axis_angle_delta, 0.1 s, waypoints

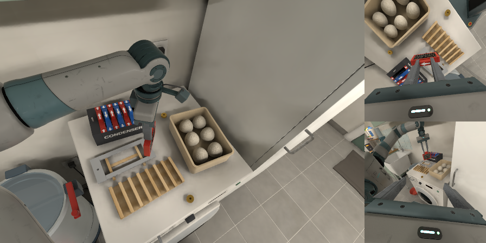R 363 -314 341, 23 87 -43, 85 -40 -34, 128. L 570 284 205, 2 -1 -100, -99 13 -2, 35. Base. Camera 241 261 701, 59 -14 -79, -4 -99 14

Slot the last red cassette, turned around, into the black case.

right position: 0.0 0.0 0.0; rotation: -0.47 -0.79 0.40 0.1
left position: 11.2 4.6 0.0; rotation: 0.03 -0.11 0.99 18.2; gripper: 2.4
base: 0.0 0.0 0.0
